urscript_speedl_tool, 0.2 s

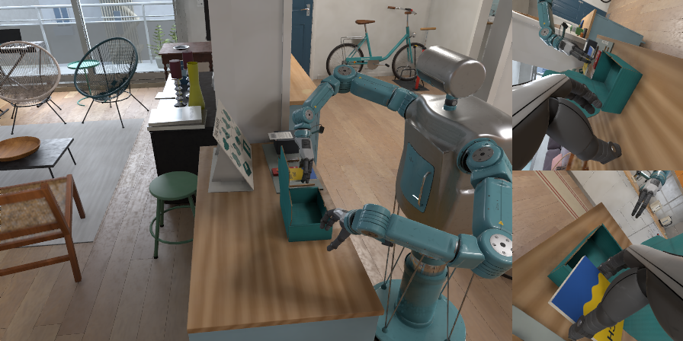R 171 760 1283, -13 99 -1, 8 0 -100, 87, tips 15 -4 125, 21 98 127, 4 97 125. L 198 732 868, -45 88 16, 1 18 -98, 62, tips 15 -8 124, 21 -85 125, 4 -86 125. Base. Camera 1737, -1 50 86, 100 2 0

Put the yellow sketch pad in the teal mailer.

speedl(in_tool([-0.009, 0.283, 0.006, 0.00, 0.00, 0.00]), a=5) # right
rq_move(63) # right
set_thumb([0.000, 0.000, 0.000]) # right
set_index([0.000, 0.000, 0.000]) # right
set_middle([0.000, 0.000, 0.000]) # right
speedl(in_tool([0.000, 0.000, 0.000, 0.00, 0.00, 0.00]), a=5) # left
rq_move(89) # left
set_thumb([0.000, 0.000, 0.000]) # left
set_index([0.000, 0.000, 0.000]) # left
set_middle([0.000, 0.000, 0.000]) # left
set_base([0.000, 0.000, 0.00])
